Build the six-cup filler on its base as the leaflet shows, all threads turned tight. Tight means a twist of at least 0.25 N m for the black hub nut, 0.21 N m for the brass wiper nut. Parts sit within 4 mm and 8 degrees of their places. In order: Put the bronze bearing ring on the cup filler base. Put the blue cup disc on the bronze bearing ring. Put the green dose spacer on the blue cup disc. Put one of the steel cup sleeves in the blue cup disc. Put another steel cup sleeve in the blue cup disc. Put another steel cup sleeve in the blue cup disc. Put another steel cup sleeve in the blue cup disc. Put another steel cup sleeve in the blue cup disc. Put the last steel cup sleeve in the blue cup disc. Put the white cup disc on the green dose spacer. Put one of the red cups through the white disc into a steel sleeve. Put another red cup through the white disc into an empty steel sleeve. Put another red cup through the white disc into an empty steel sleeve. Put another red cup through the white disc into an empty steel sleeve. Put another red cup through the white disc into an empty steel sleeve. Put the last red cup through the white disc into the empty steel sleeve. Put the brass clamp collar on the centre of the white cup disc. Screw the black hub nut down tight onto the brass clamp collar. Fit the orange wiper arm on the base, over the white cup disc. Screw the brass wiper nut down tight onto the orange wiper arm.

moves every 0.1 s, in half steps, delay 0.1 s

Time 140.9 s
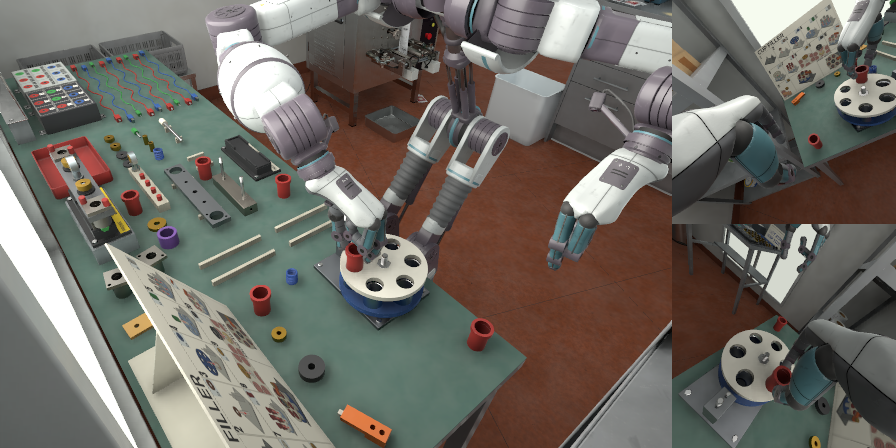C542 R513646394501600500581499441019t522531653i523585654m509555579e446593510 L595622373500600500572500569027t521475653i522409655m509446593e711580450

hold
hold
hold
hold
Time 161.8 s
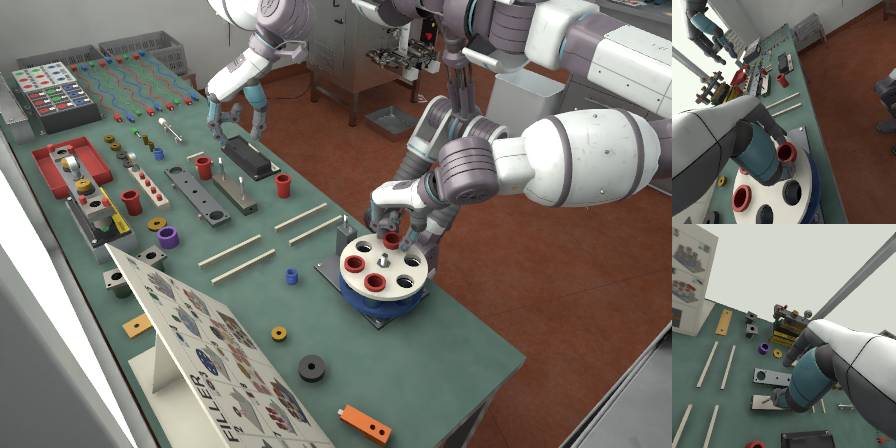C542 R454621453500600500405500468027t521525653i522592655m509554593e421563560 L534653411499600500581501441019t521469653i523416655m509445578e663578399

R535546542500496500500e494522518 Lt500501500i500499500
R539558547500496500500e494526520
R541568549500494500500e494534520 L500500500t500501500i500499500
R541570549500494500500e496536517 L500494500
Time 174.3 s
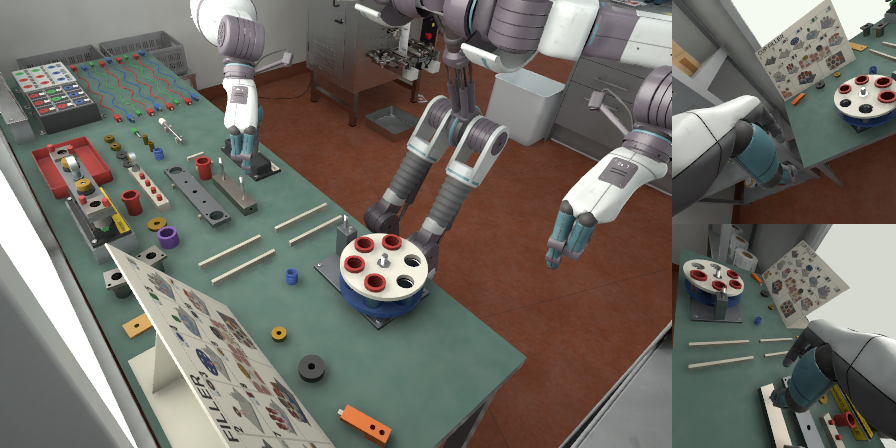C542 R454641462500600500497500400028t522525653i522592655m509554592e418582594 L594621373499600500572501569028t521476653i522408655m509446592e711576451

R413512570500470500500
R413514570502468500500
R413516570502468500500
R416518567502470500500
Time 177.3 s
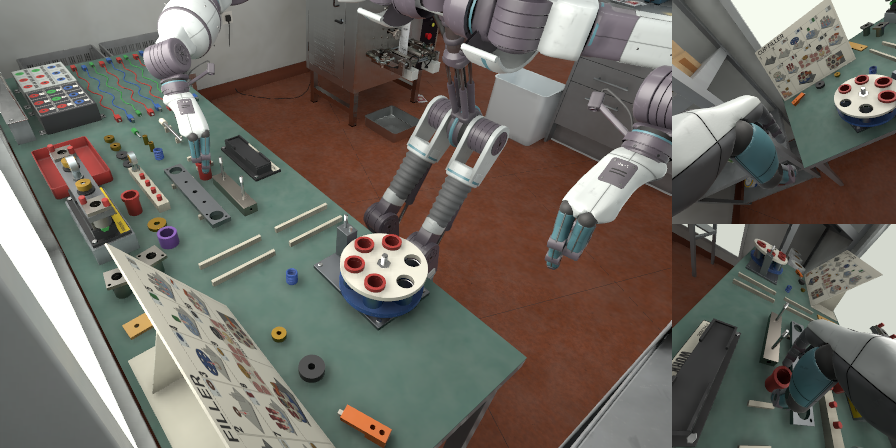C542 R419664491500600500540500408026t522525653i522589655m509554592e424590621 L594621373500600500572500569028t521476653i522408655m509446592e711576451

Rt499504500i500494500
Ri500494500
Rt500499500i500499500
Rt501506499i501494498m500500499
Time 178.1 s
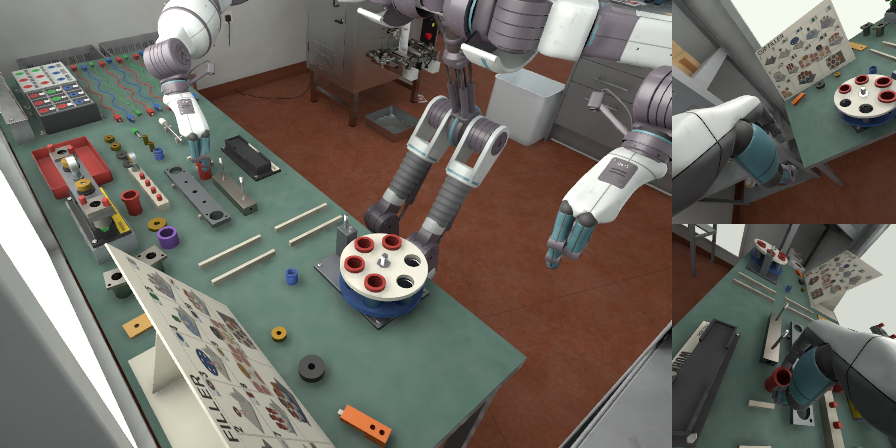C542 R419663491500600500540500408019t521529653i523583655m509554589e424590621 L594621373500600500572500569028t521476653i522408655m509446592e711576451

R500436500m500500496
R502406498m500500496e499466506
R511390494500502500500e497454503
R537396474500508500500m500500496
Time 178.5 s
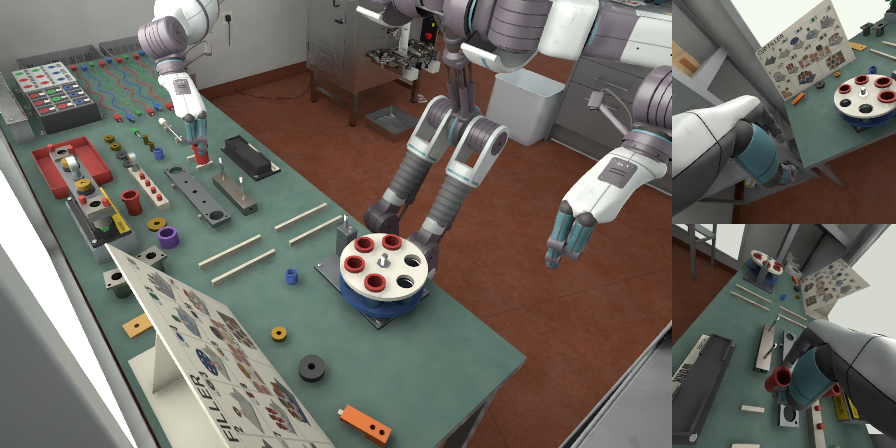C542 R419648490499600500540500408019t521530653i523583655m509554584e424586622 L594621373500600500572501569028t521476653i522408655m509446592e711576450

R566418453502510498500
R586440433500510500500
R596464424500512500500m500501498e484476434
R602480423500512500500e483478430
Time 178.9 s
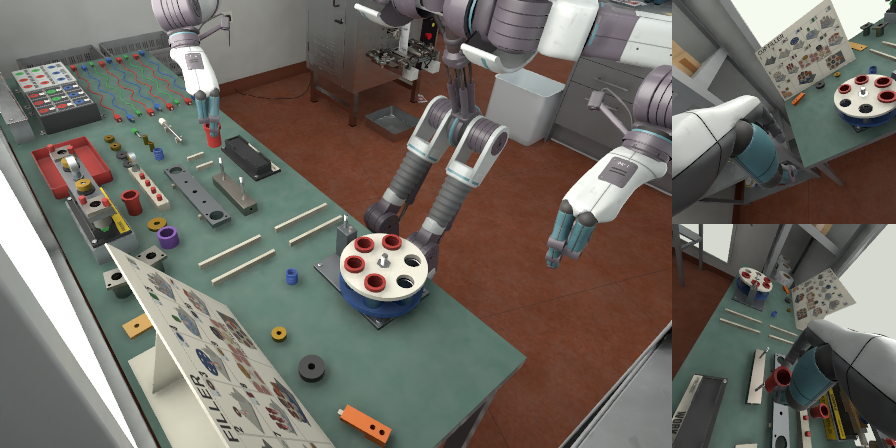C542 R434632479500600500533500406019t521530653i523583655m509554581e422579617 L594621374500600500572500569028t521476653i522408655m509446592e711576450

R603486425500512500500e485482419
R605494427500512498500e488488413
R604490423498512498500e491484402 L500498500500500500500
R605494425498510500500e494488397
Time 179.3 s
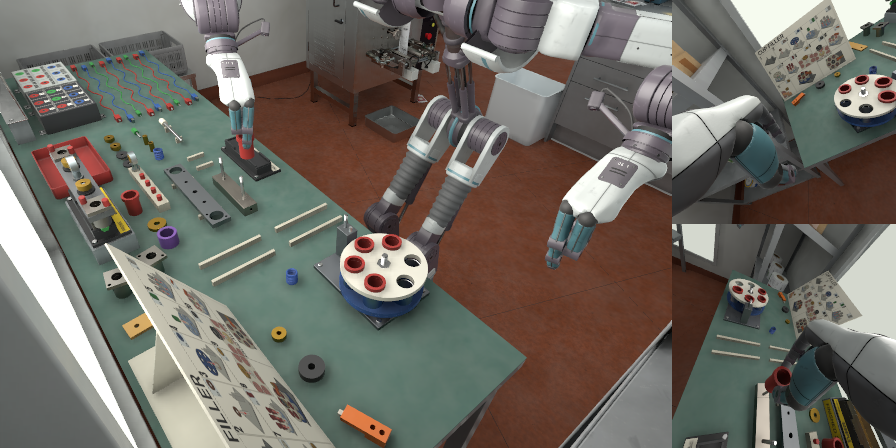C542 R456629463500600501524501403019t521530653i523583655m509555579e418574599 L594621373500600500572500569028t521476653i522408655m509446592e711576450

R605494425498510500500e499490392
R604492423498512500500e506488384
R607494424498512500500e513490379
R605494425498512500500e521490377
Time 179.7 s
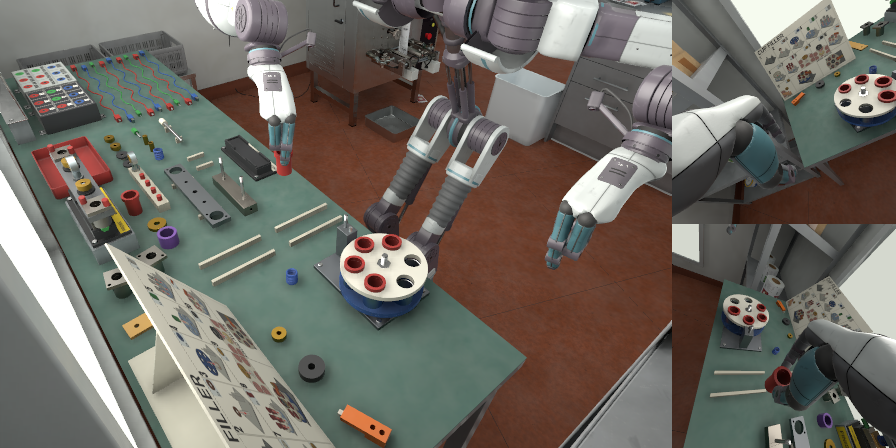C542 R479628446500600501516501401019t521530653i523583655m509555579e418571574 L594621373500600500572500569028t521476653i522408655m509446592e711576450

R605492425498512500500e529490375
R605492425500512500500e537492374
R605494425500512500500e545494374
R604494423498510500500e553492376
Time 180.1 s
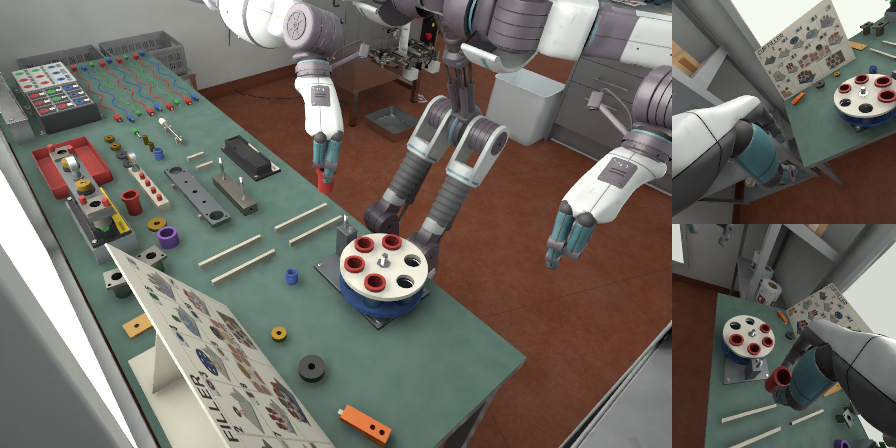C542 R502626429500600501507501400019t521530653i523583655m509555579e424569547 L594621374500600500572500569028t521476653i522408655m509446592e711576450

R604494423498510500500e561492381
R605498425498512500500e569492383
R603504425498512500500e573498390
R598520430498510500500e576512398
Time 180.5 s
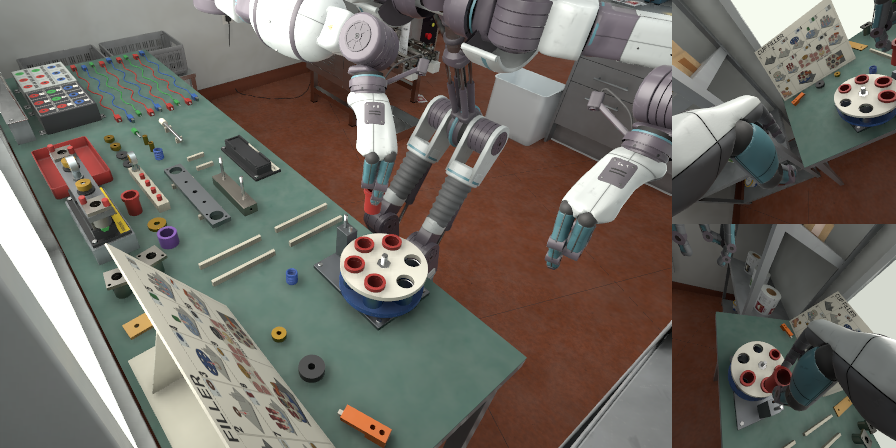C542 R524625412500600501498501400019t521530653i523583655m509555579e438567520 L594621373500600500572500569028t521476653i522408655m509446592e711576450

R587536437498510500500e575520410
R562550454498510500500e556528437
R535554472498508500500e533552464
R512546489e514564487
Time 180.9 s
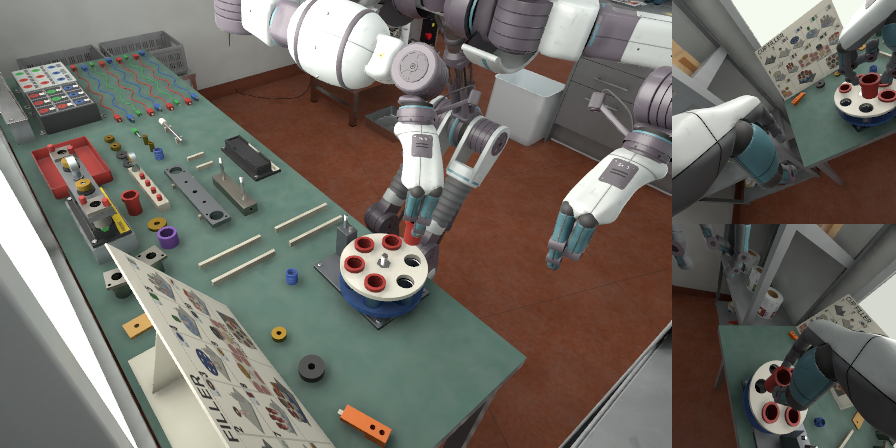C542 R541634400500600501491501400019t521530653i523583655m509555579e453570501 L595622373500600500572500569028t521476653i522408655m509446592e711576450

R502530498e502552500
R498518502
R500512502
hold
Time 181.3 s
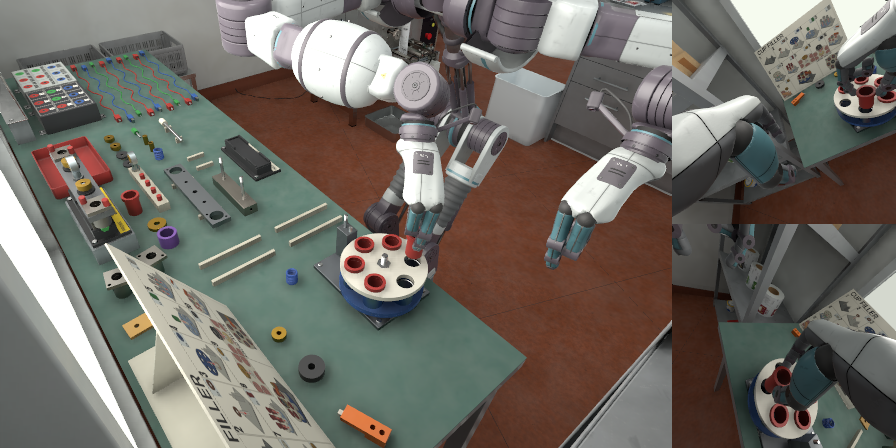C542 R542640400500600500490500401019t521530653i523583655m509555579e455581499 L594621374500600500572500569028t521476653i522408655m509446592e711576450

hold
hold
hold
Rt502516497m500501499
R500502498502500500500
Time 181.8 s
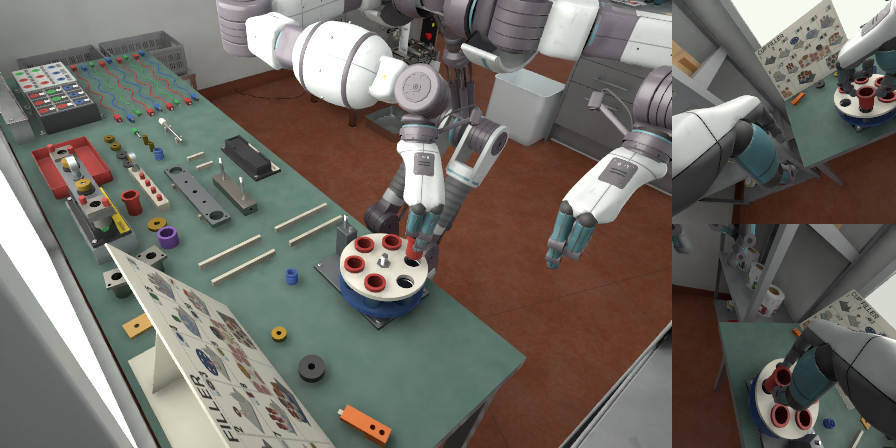C542 R542640400500600500490500401019t521530653i523583655m509555579e455581499 L594621373500600500572500569028t521476653i522408655m509446592e711576450

R498508492516500499500
R499516488528500498500
R499518488524500497500
R500516490514500497500
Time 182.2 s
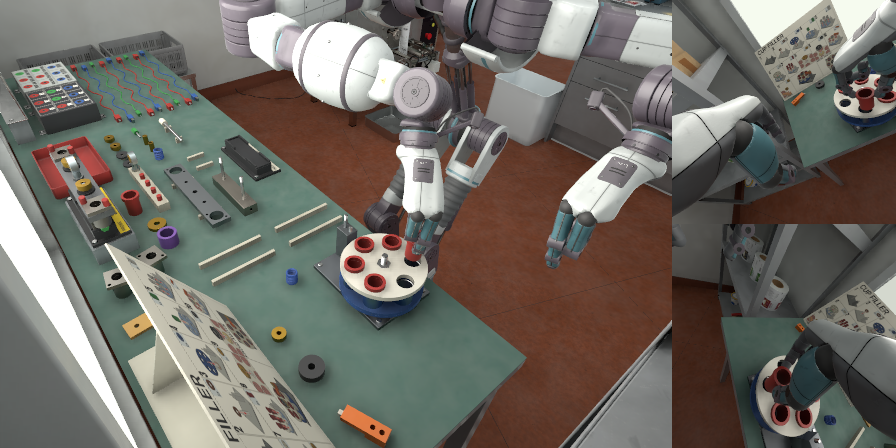C542 R542642399500599511490511401020t522530653i523583655m509556578e458581496 L594621374500600500572500569028t521476653i522408655m509446592e711576450

R498508492502500500500
R499502496494500501500
R499502506480500502500
R499504516472500504500e471528529
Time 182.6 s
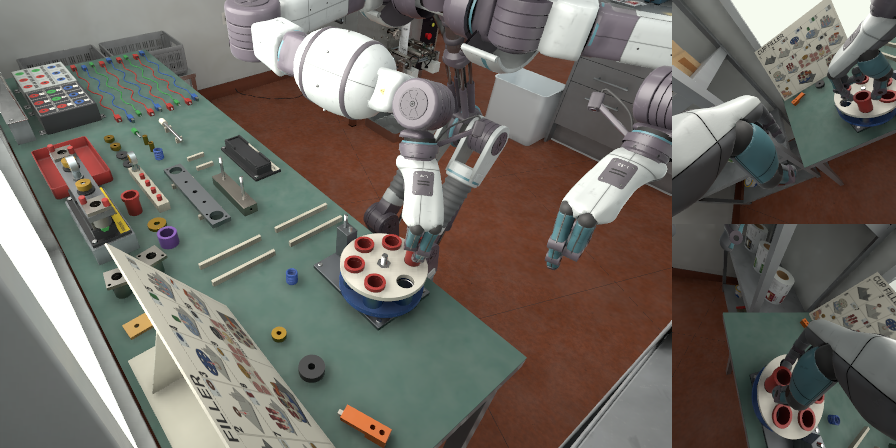C542 R542644397501599515490515402020t522530653i523583655m509556578e460582495 L594621373500600500572500569028t521476653i522408655m509446592e711576450

R501504516478500503500e477542525
R502504510490500500500e491540514
hold
R502502500500500500500
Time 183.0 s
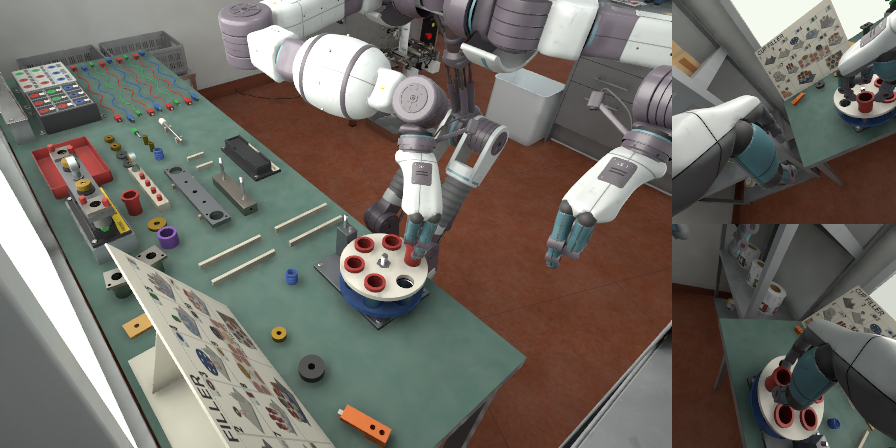C542 R542645399500600500490500401020t522530653i523583655m509556578e455589500 L594621374500600500572500569028t521476653i522408655m509446592e711576450

hold
hold
R500516500
R500534500
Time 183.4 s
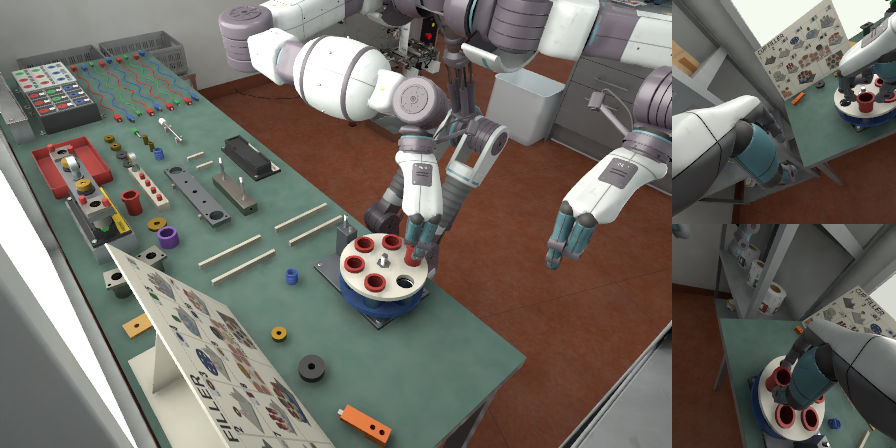C542 R542645399500600500490500401020t522530653i523583655m509556578e456590500 L594621373500600500572500569028t521476653i522408655m509446592e711576450

R500534500
R500524498
R500516500
R500510500e501526504
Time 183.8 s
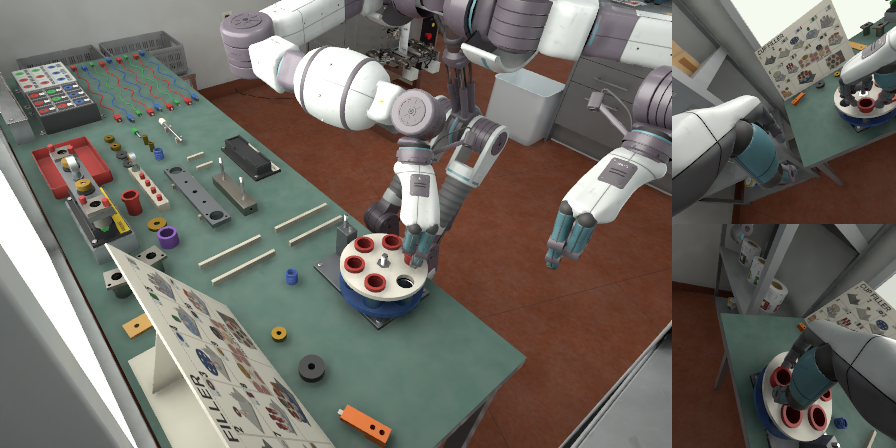C542 R542651399500600500490500401020t522530653i523583655m509556578e456594500 L594621373500600500572500569028t521476653i522408655m509446592e711576450

R500504500
hold
hold
hold
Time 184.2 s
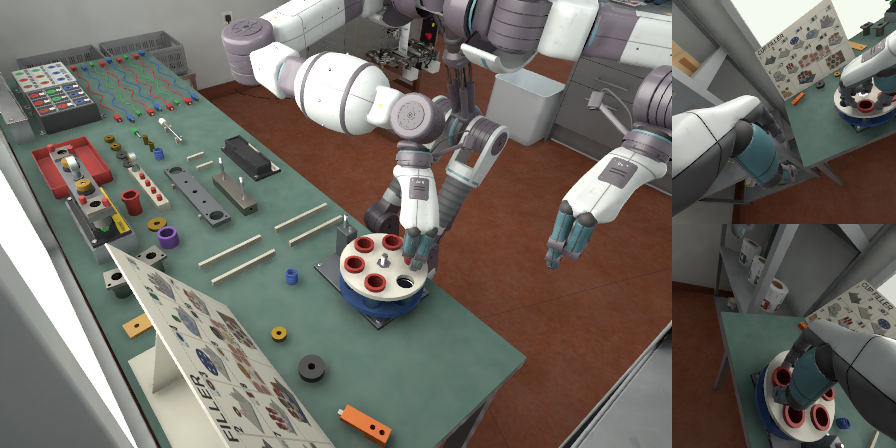C542 R542653399500600500490500400020t522530653i523583655m509556578e456597500 L594621374500600500572500569028t521476653i522408655m509446592e711576450

R500500500t502512497i502488497
Rt501504499i501496499
R500498500t500499500i500501500
hold
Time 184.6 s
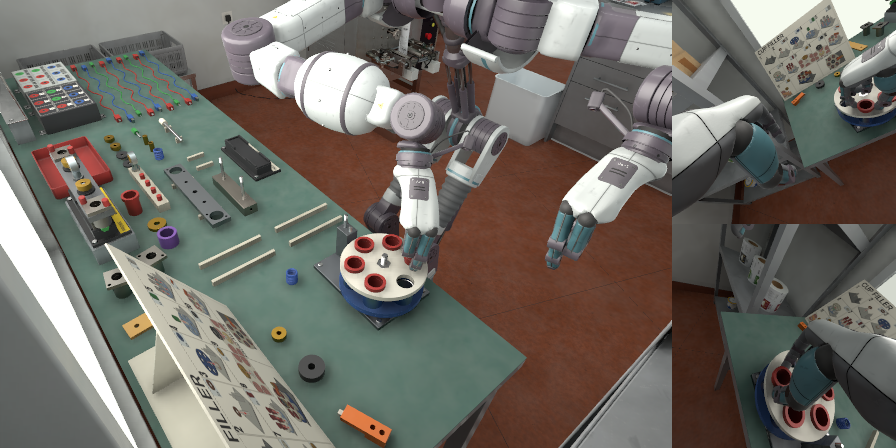C542 R542653399500600500490500401021t522529653i523584655m509556578e456597500 L594621373500600500572500569028t521476653i522408655m509446592e711576450

Rt500499500i500501500
R500494500
R498468500500504500500t500497500i500503500
R491440504500512500500t500495500i499506500m500499504
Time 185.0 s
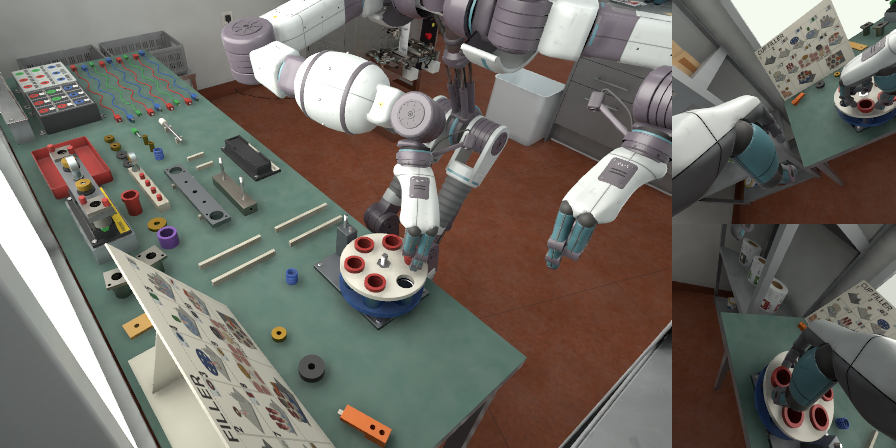C542 R542651399500600500490500401023t522527653i523586655m509556578e456597500 L594622373500600500572500569028t521476653i522408655m509446592e711576450

R464428512500526500500m500498509e485460507
R431432523500540500500t499499500m500498509e472458520
R405452533500546500500t500501500m499499509e460472535
R388478540502548500500m499500506e456490544
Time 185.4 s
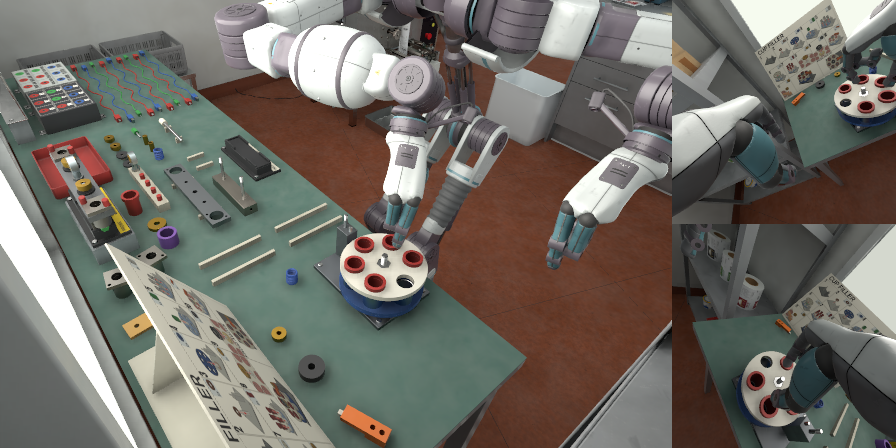C542 R532637403500600499468499405029t521524653i522591655m509554587e453589502 L595622373500600500572500569028t521476653i522408655m509446592e711576450

R378496540502550502500t500501500e455498550
R380508540502550502500e458502552
R380514540502550502500m500500501e462506551
R380514540500550502500e464508551
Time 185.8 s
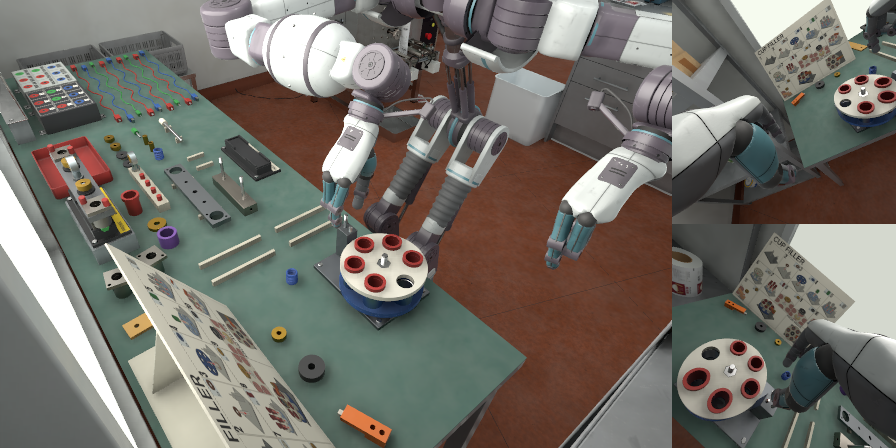C542 R506636411501600500436500423028t522525653i522592655m508554592e443589513 L594621373500600500572500569028t521476653i522408655m509446592e711576450

R380514540500550502500e468508550
R380516542502548502500e470508549
R380516542502548502500e473508547
R380516542502550502500e473488545
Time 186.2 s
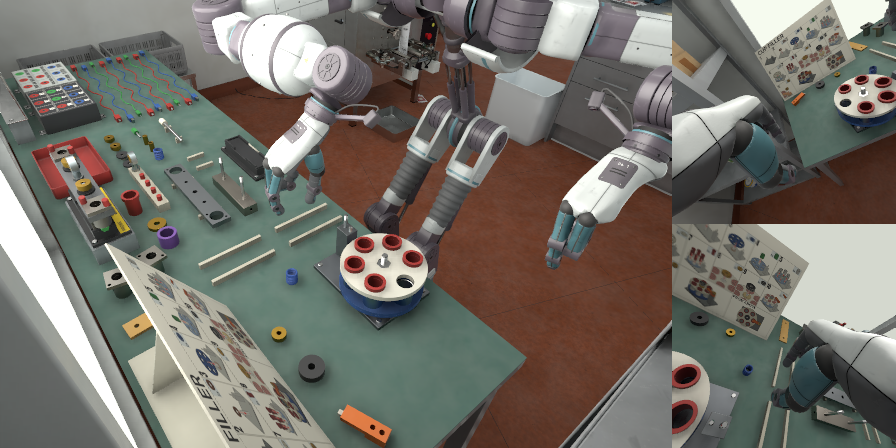C542 R481639420501600500413500451028t522525653i522592655m508554592e436591524 L594621374500600500572500569028t521476653i522408655m509446592e711576450

R380514540502550502500e473452538
R380514540502550502500e475442538
R380514542500550502500e479444535
R382514541500548502500e482452532
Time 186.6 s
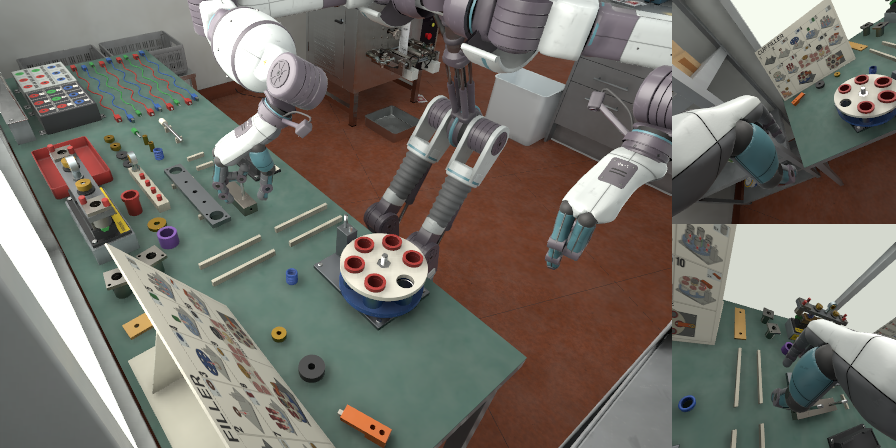C542 R455642429501600500401500487028t522525653i522592655m508554592e430584534 L594621373500600500572500569028t521476653i522408655m509446592e711576450

R382514539502548502500e487454525
R382510539502548502500e489472525
R382512539500548500500e492472520
R382514541500550500500e494478518
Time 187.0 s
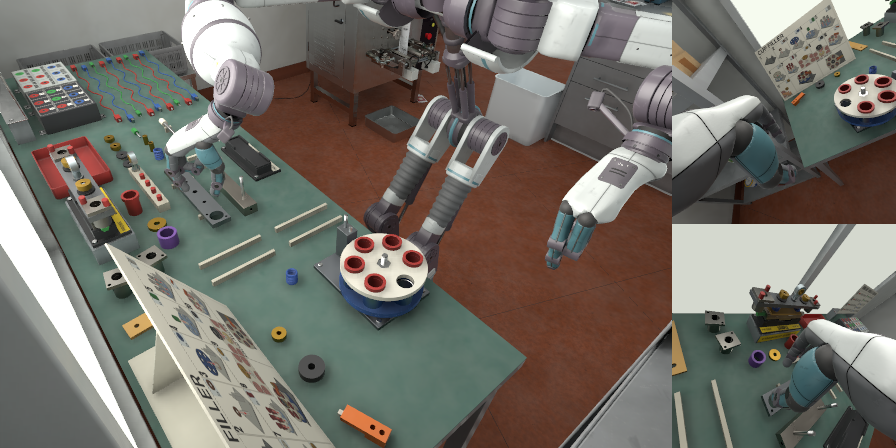C542 R429645438500600500403500523028t522525653i522592655m508554592e427575540 L594621373500600500572500569028t521476653i522408655m509446592e711576450

R382510539500550502500e496494511
R384514539500548502500e497512507
R387516538500546502500e498518502
R393518537500544502500e501520494
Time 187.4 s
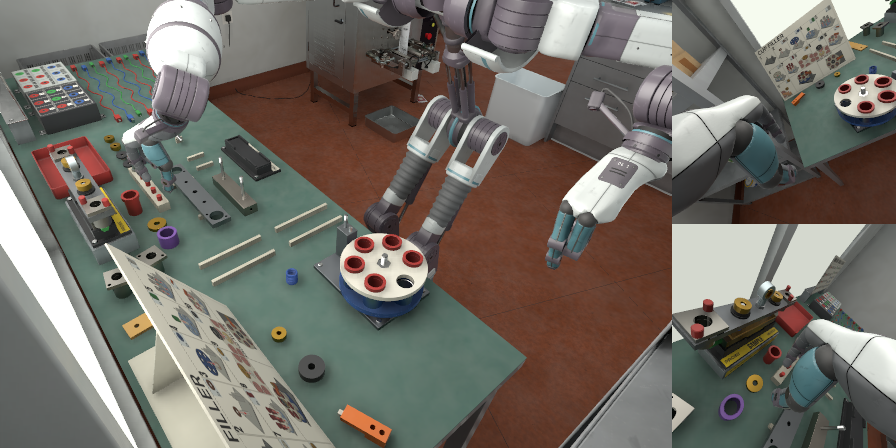C542 R403647447501600500418501557028t522525653i522592655m508554592e425574544 L594621374500600500572500569028t521476653i522408655m509446592e711576450

R411520531502538502500e504520491
R431518523500528502500e504516489
R462518512500518502500
R483518506500508502500
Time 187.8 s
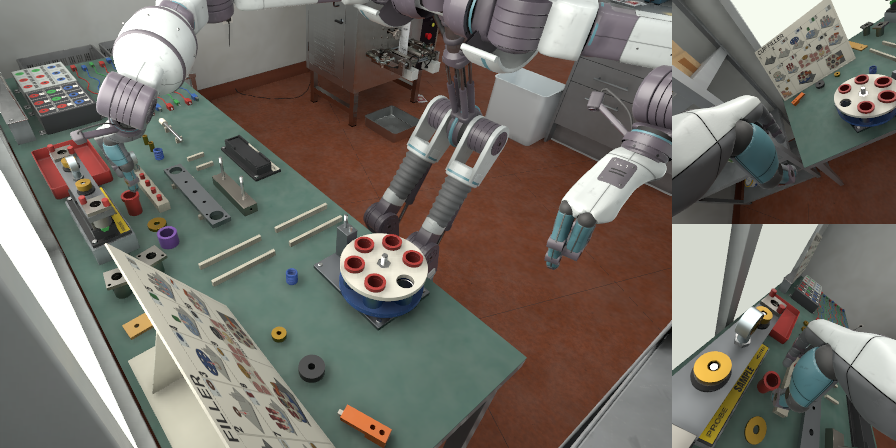C542 R385651454501600500435500576028t522525653i522592655m508554592e426578542 L594621373500600500572500569028t521476653i522408655m509446592e711576450

R496514501500502502500
R500510500
hold
hold
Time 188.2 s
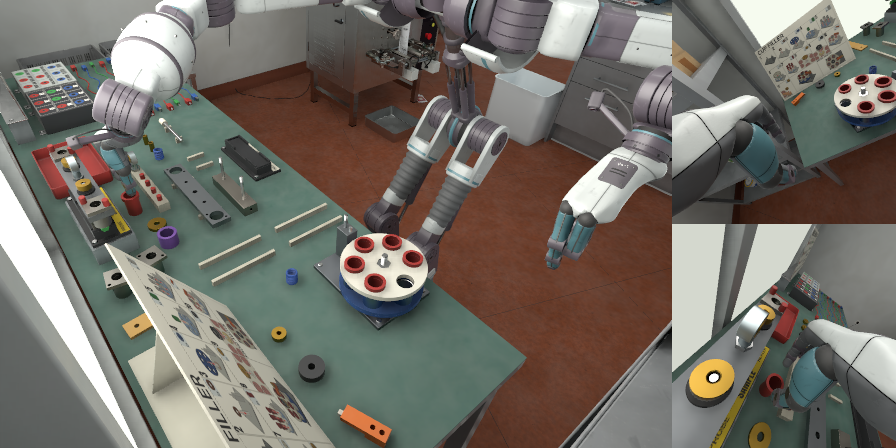C542 R384654454500600500437500578028t522525653i522592655m508554592e426580541 L594621373500600500572500569028t521476653i522408655m509446592e711576450

hold
R503522503t500497500i500502500
R506544507
R503544505
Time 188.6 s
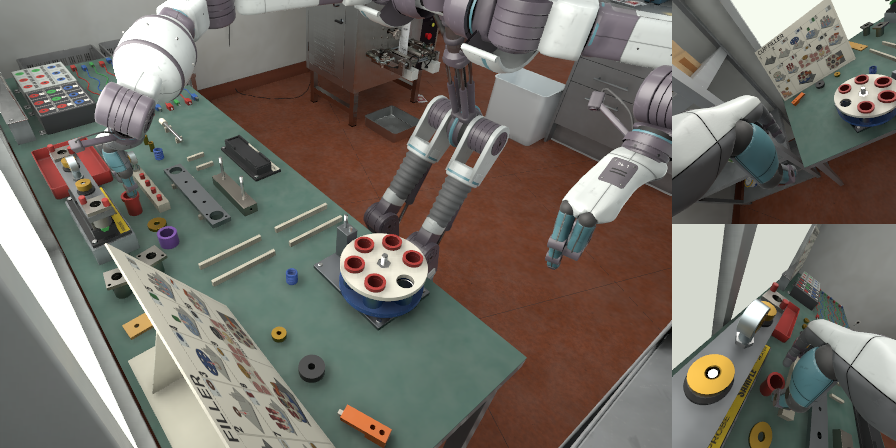C542 R385657454500600500437500578029t521524653i522593655m508554592e426581541 L594621374500600500572500569028t521476653i522408655m509446592e711576450

R500528502t500499500
R500516500
R502510500
R500504500
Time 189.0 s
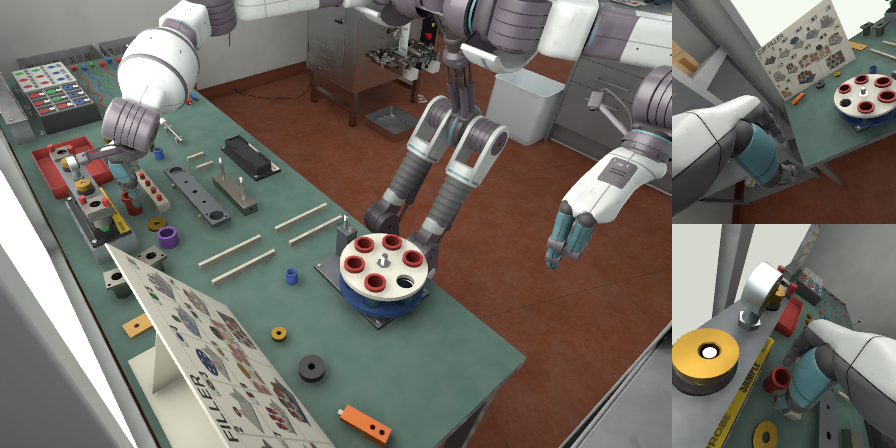C542 R385663455500600500437500578031t521522653i522594655m508554592e426585542 L594621373500600500572500569028t521476653i522408655m509446592e711576450

hold
R500502500
hold
hold
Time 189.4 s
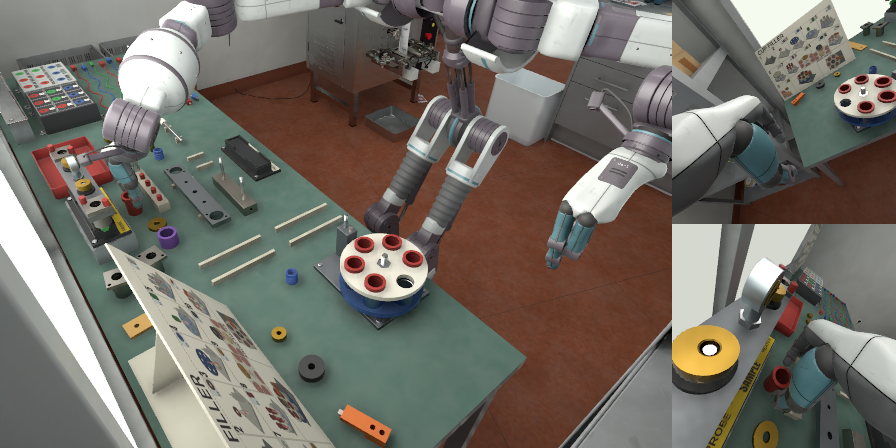C542 R385664455500600500437500578031t521522653i522594655m508554592e427585542 L594621373500600500572500569028t521476653i522408655m509446592e711576450

hold
Rt500504500i500496500
Rt500505500i500494500
Rt500505500
Rt500504500i501494500
Rt500504500i501494500
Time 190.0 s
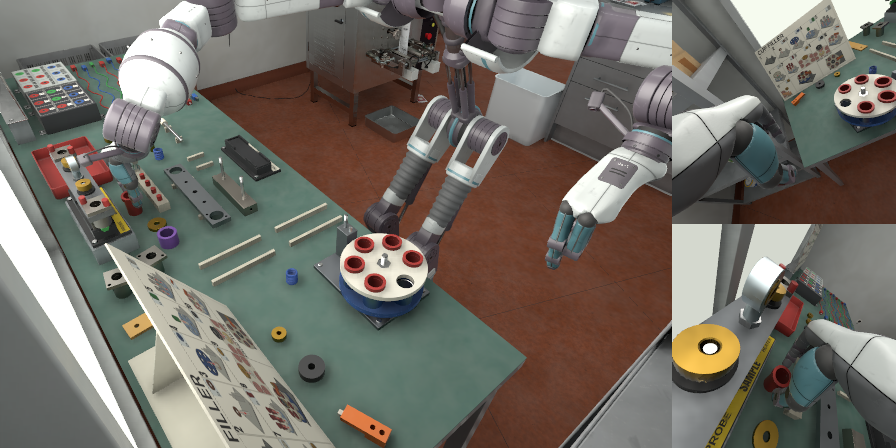C542 R385664455500600500437500578025t521526653i522589655m508554592e427585542 L594621373500600500572500569028t521476653i522408655m509446592e711576450

Ri501494500
Rt500499500i500499500
Rt500504499i500495499m500500499
Rt501510498i501490497m500500496
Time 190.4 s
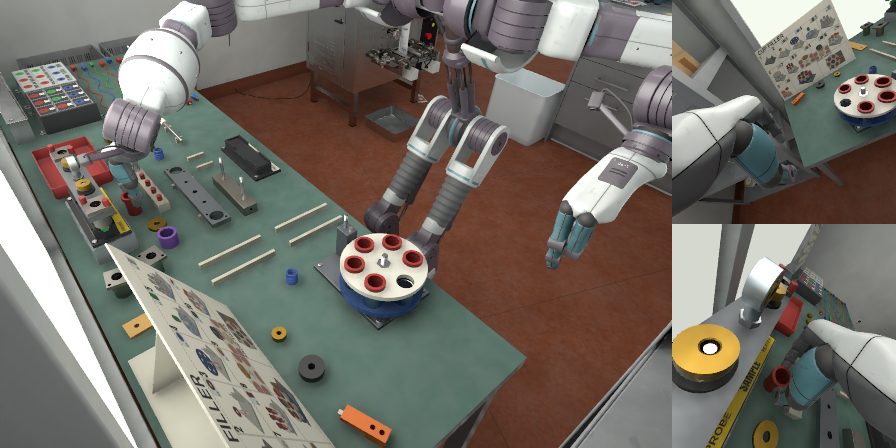C542 R385664455500600500437500578022t521528653i523585655m508554592e427585542 L594621373500600500572500569028t521476653i522408655m509446592e711576450

Rt501515497i502486496
R500482500m500500496
R500452500t501516497i502486497m500500496e497468505
R507420496500496500500m500500496e495452505
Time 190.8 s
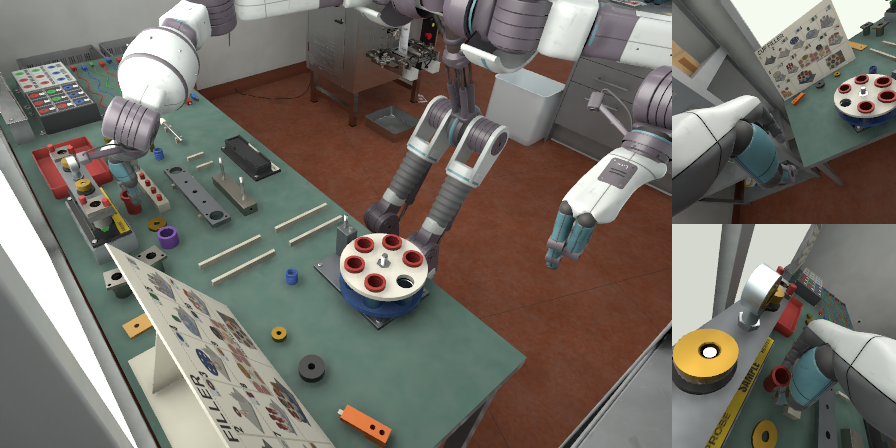C542 R385661455500600500437500578019t521529653i523583654m508554588e426585542 L594622373500600500572500569028t521476653i522408655m509446592e711576450

R524402489500488500500t502517496m500500496e495430507
R556414476500480500500i502485496m500500496e500416502
R587438459500472500500m500500496e509414486
R610466450502468498500t501515497i502484496m500500496e515440474
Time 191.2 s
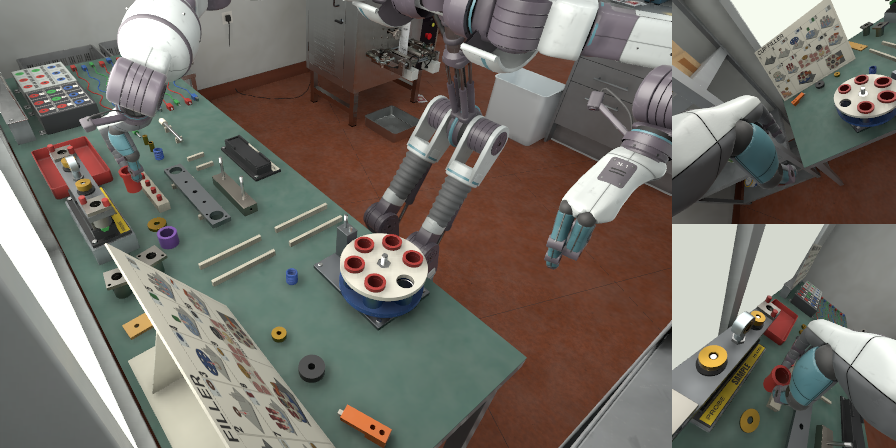C542 R393643451499600500429500570018t521531653i523584655m508554583e426570543 L594621374500600500572500569028t521476653i522408655m509446592e711576450

R617480446502466498500e516466470
R617486446500466500500m500501498e516480470
R617490446500466498500e517490466
R617490446500466498500e520490461
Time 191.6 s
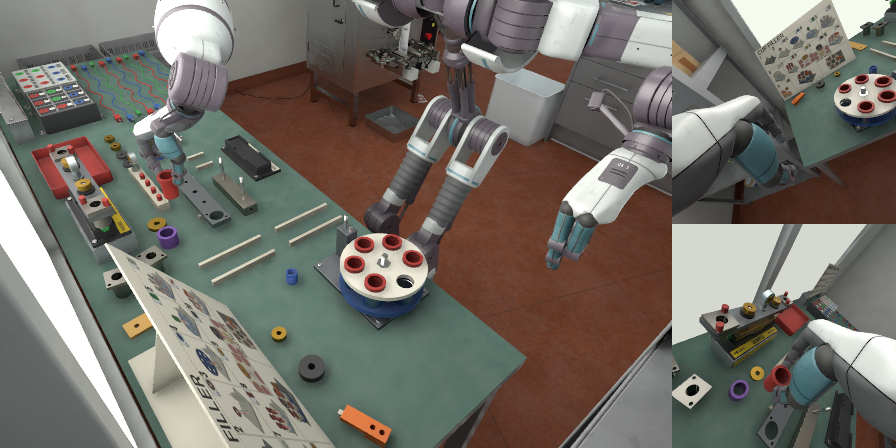C542 R419638439499600500413499550018t521530653i523583655m508555579e429561537 L594622373500600500572500569028t521476653i522408655m509446592e711576450

R619490446500466498500e525490454
R621492446500466498500e528490451
R619490446500466498500e532488448
R618492448500466500500e535490445
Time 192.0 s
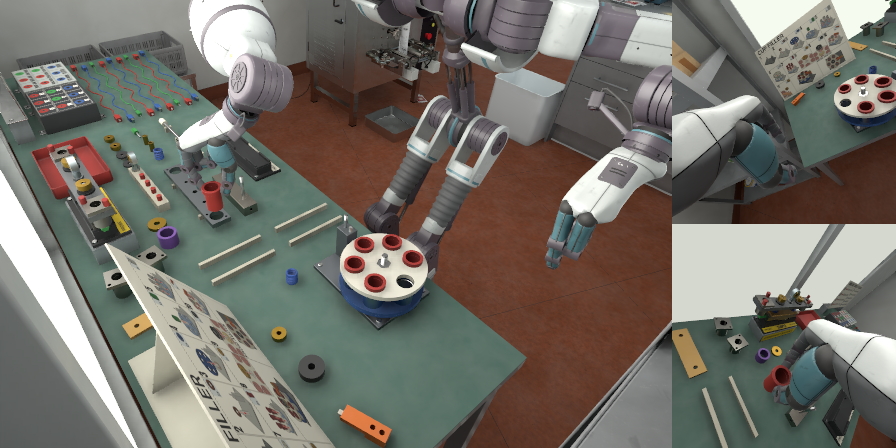C542 R445636427500600500403500526019t521530653i523583655m508555579e434559527 L594621373500600500572500569028t521476653i522408655m509446592e711576450

R618492448500466500500e537494445
R617490446500466498500e541492444
R619492446500466498500e543496444
R619490446500466498500e547494443
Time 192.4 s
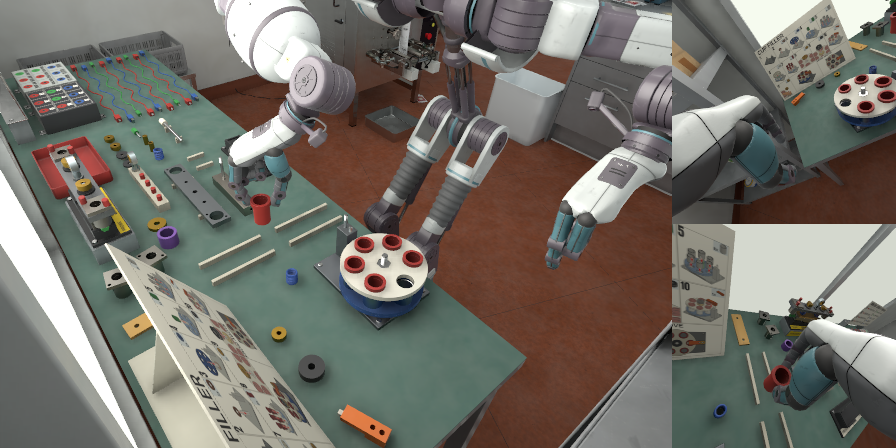C542 R471634416500600500400500500019t521530653i523583655m508555579e443557515 L594621373500600500572500569028t521476653i522408655m509446592e711576450

R620492448500466498500e548502445
R617488446498466500500e544538446
R618492448498466498500e542552448
R618496448500466498500e548540449
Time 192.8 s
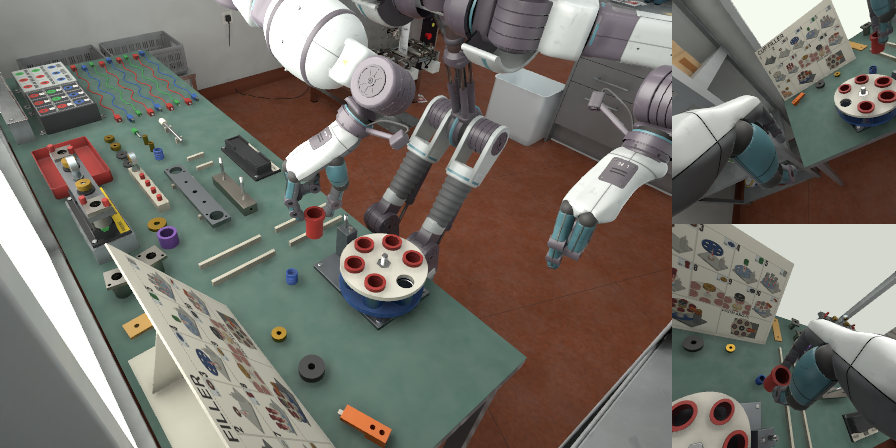C542 R497632404499600500403499474019t521530653i523583655m508555579e453559502 L594621373500600500572500569028t521476653i522408655m509446592e711576450

R617492446500466498500e558524447
R617498446500468498500e563516448
R614506449498468500500e561528452
R597516457498470500500e551550461
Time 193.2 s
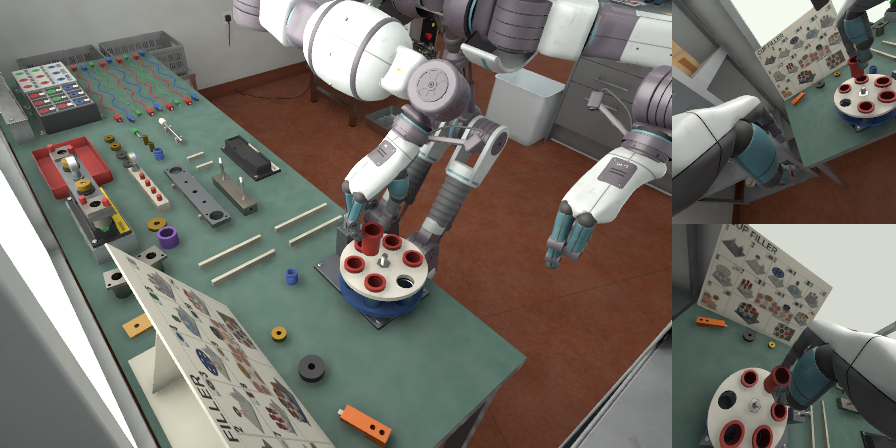C542 R522632392500600501413500451019t521530653i523583655m508555579e466565490 L594622373500600500572500569028t521476653i522408655m509446592e711576450

R573528468498476498500
R543536481498484498500
R518530490498492498500e507532496
R503522497498496498500e497536503
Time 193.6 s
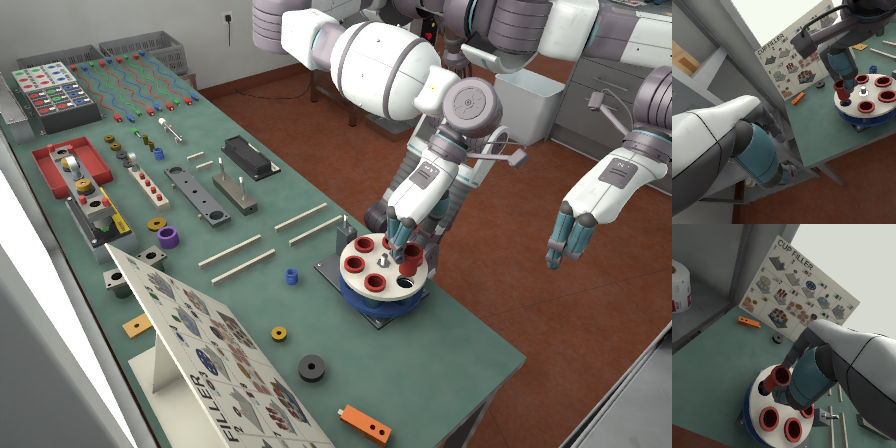C542 R536637386500600501422500438019t521530653i523583655m508555579e476573483 L594621373500600500572500569028t521476653i522408655m509446592e711576450

R498514500e495534503
R498508502e497524503
Re500512500
hold
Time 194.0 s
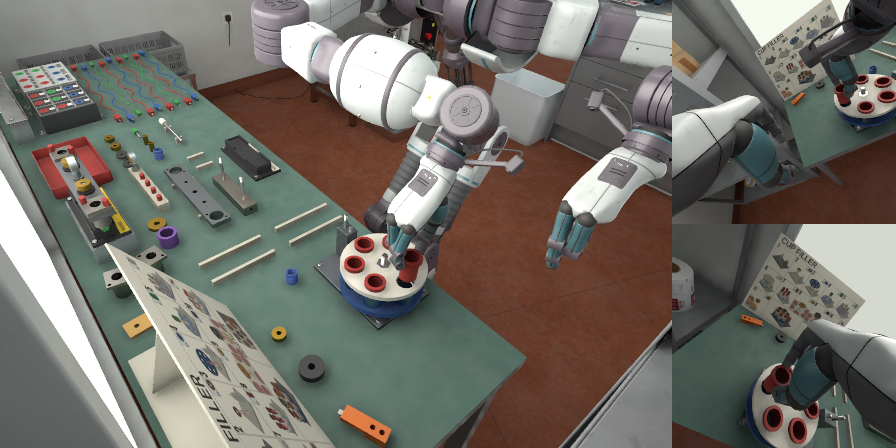C542 R536640386500600500422500437019t521530653i523583655m508555579e475580484 L594621373500600500572500569028t521476653i522408655m509446592e711576450

R500502500
hold
R496504499505500495500
R491514498515500483500
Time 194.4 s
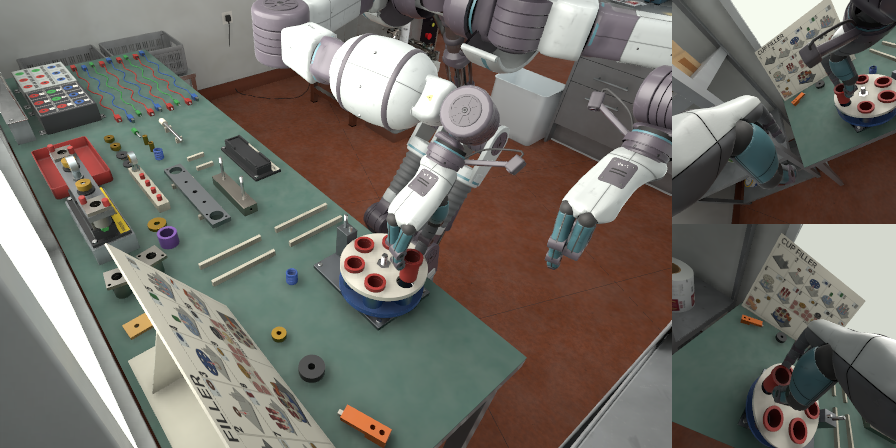C542 R537640386501600500422501437019t521530653i523583655m508555579e475580484 L594621373500600500572500569028t521476653i522408655m509446592e711576450

R489518496516500478500
R491518496511500485500t502516497m500501500
R493512495
R495508495500500500500
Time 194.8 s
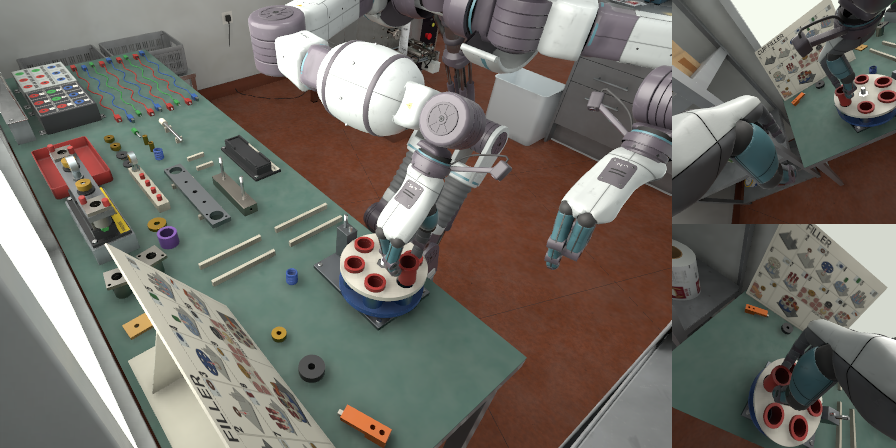C542 R535644386512599510423516438019t521530653i523583655m508556579e474585485 L594621373500600500572500569028t521476653i522408655m509446592e711576450

R502502500491500508500
R510502508484500520500e503482497
R513502512484500520500e507480494
R510504508490500512500
